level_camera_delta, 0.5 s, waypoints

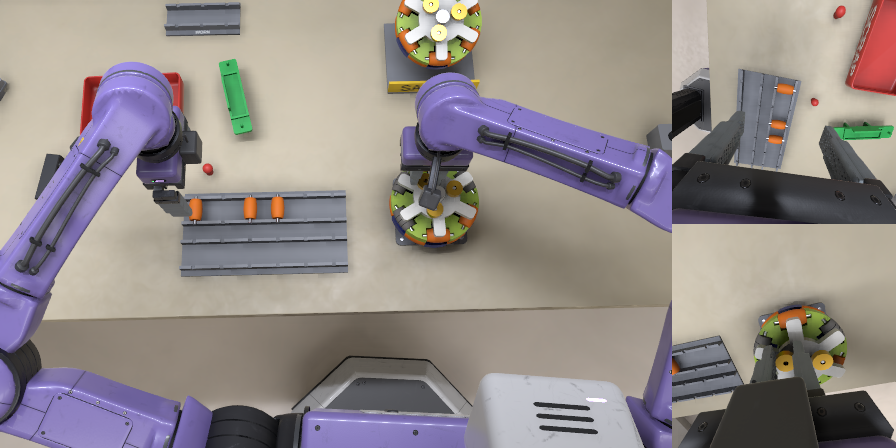R 141 864 338, 0 100 0, 100 0 -1, 24. L -219 788 306, 0 100 0, -3 0 100, 94. Base. Camera 963, 0 96 29, 100 0 0

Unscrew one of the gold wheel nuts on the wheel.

R492500495500383501497 L500500500 B500500500
